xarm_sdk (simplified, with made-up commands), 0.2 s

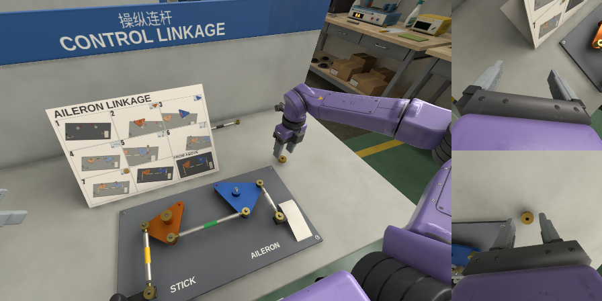R 499 -389 49, 0 0 -100, 15 -99 0, 50. L 492 367 149, 32 -42 -85, -79 -61 0, 94. Base. Head -20 46. Camera 126 -28 541, 65 -24 -72, -34 -94 0
right.set_servo_cartesian([498.8, -388.5, 48.6, -180.0, 0.0, 8.4])
right.set_gripper_position(454)
left.set_servo_cartesian([491.7, 367.4, 148.6, 180.0, -31.9, -52.1])
left.set_gripper_position(850)
base.move(0.0, 0.0, 0.0)
head.move(-20.2, 45.8)

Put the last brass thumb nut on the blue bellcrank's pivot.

right.set_servo_cartesian([495.3, -389.3, 23.4, -180.1, -0.4, 8.0])
left.set_servo_cartesian([491.7, 367.2, 148.6, 180.0, -31.9, -52.1])
